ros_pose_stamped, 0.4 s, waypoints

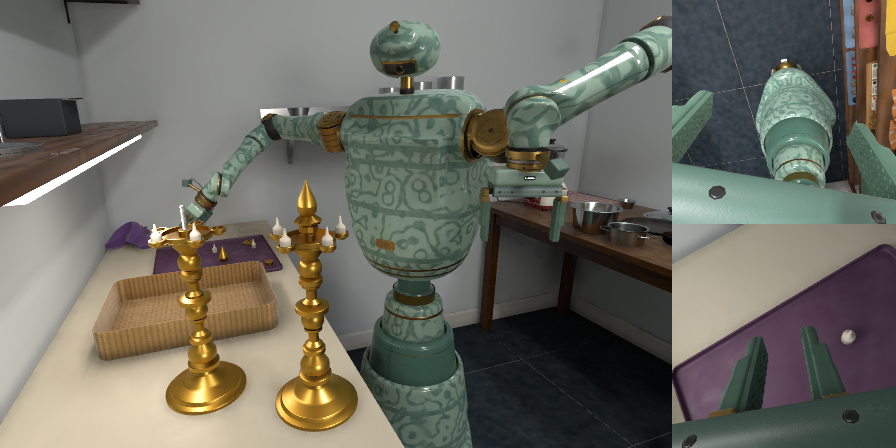R 374 -664 132, 47 -53 -71, -75 -66 -1, 29. L 256 365 284, -1 0 -100, 57 -82 0, 110. Base. Camera 1003 593 523, -71 -64 -28, -66 75 -3
right_pose: {position: {x: 0.3736, y: -0.6644, z: 0.1321}, orientation: {x: 0.842, y: -0.380, z: 0.350, w: 0.154}}
right_gripper: {position: 0.0290}
left_pose: {position: {x: 0.2562, y: 0.3646, z: 0.2842}, orientation: {x: 0.954, y: 0.300, z: -0.005, w: 0.001}}
left_gripper: {position: 0.1100}
base: {forward: 0.0000, left: 0.0000, turn_left: 0.000}

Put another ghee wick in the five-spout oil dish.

right_pose: {position: {x: 0.3390, y: -0.7342, z: 0.0790}, orientation: {x: 0.821, y: -0.425, z: 0.338, w: 0.175}}
left_pose: {position: {x: 0.2562, y: 0.3647, z: 0.2839}, orientation: {x: 0.954, y: 0.300, z: -0.005, w: 0.001}}
base: {forward: -0.0001, left: 0.0000, turn_left: 0.000}
